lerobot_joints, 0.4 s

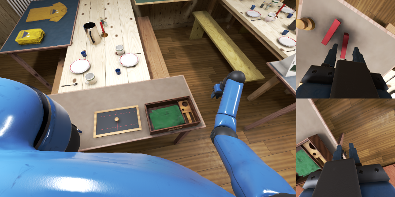R joints 7 33 71 2 -96 -19, 652 -275 155, 13 3 -99, 22 -98 0, 22. L joints 83 37 53 -6 -85 53, 129 796 93, -10 10 -99, 70 71 0, 46. Torso joints 723. Base. Camera 95 20 867, 49 15 -86, 29 -96 0
{"right_j1.pos": 6.9, "right_j2.pos": 33.1, "right_j3.pos": 70.7, "right_j4.pos": 2.5, "right_j5.pos": -96.3, "right_j6.pos": -18.9, "right_grip.pos": 23, "left_j1.pos": 82.7, "left_j2.pos": 36.6, "left_j3.pos": 53.2, "left_j4.pos": -6.4, "left_j5.pos": -84.9, "left_j6.pos": 52.9, "left_grip.pos": 49, "t1.pos": 723.1, "forward.pos": 0.0, "left.pos": 0.0, "turn_left.pos": 0.0}

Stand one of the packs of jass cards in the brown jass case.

{"right_j1.pos": 11.4, "right_j2.pos": 39.6, "right_j3.pos": 60.0, "right_j4.pos": 2.8, "right_j5.pos": -90.2, "right_j6.pos": -16.4, "right_grip.pos": 23, "left_j1.pos": 82.7, "left_j2.pos": 36.6, "left_j3.pos": 53.1, "left_j4.pos": -6.4, "left_j5.pos": -84.9, "left_j6.pos": 52.9, "left_grip.pos": 49, "t1.pos": 723.1, "forward.pos": 0.0, "left.pos": 0.1, "turn_left.pos": 0.0}
